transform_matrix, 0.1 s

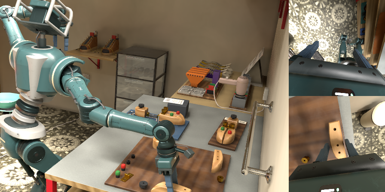R 65 -850 50, 10 -22 -97, -89 -45 1, 51. L 301 288 316, 0 0 -100, 0 -100 0, 110. Base. Camera -756 -1481 728, 68 66 -32, 72 -69 7
right matrix: 0.441 -0.892 0.100 0.065 -0.863 -0.452 -0.224 -0.850 0.245 0.013 -0.969 0.050; gripper: 0.051
left matrix: 1.000 0.000 0.000 0.301 0.000 -1.000 0.000 0.288 0.000 0.000 -1.000 0.316; gripper: 0.110
base: 0.000 0.000 0.000

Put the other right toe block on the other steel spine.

right matrix: 0.441 -0.892 0.101 0.065 -0.863 -0.453 -0.225 -0.850 0.247 0.012 -0.969 0.046
